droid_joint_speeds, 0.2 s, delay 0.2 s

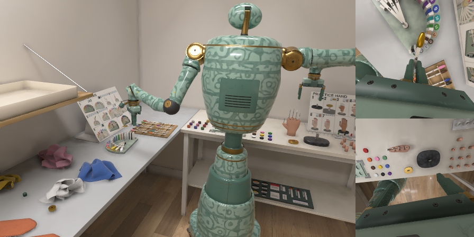R joints 13 95 -23 121 115 -91 57, 319 -439 292, 0 0 -100, 0 -100 0, 110. L joints -25 14 75 100 77 -128 116, 18 610 114, 1 1 -100, 72 70 2, 7. Torso joints 446. Base. Camera -1342 18 654, 92 21 -32, 23 -97 2

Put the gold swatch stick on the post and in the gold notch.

[0.00, 0.00, 0.00, 0.00, 0.00, -0.01, 0.00, 0.00, -0.15, 0.19, 0.35, -0.58, -0.09, 0.30, -0.15, 0.95, 0.000, 0.000, 0.000, 0.00]
